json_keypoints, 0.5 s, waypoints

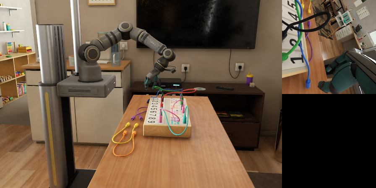R 413 -19 105, -12 18 -98, -83 -55 0, 16, tips 12 19 104, 13 60 105, 5 37 62. Base. Camera 508 -1477 465, -10 96 -26, 99 10 0
{"arm": {"points": [427.9, -40.7, 221.7, 428.0, -9.0, 104.6, 397.8, -29.0, 104.7], "thumb": [12.3, 19.2, 103.9], "index": [13.0, 59.5, 105.2], "middle": [5.5, 36.6, 61.8]}, "base": [0.0, 0.0, 0.000]}

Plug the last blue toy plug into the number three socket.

{"arm": {"points": [417.4, -25.2, 147.0, 420.2, 3.6, 29.2, 389.8, -16.0, 29.2], "thumb": [12.4, 19.1, 103.9], "index": [13.0, 60.0, 104.9], "middle": [5.5, 36.7, 62.0]}, "base": [0.0, -0.1, 0.000]}
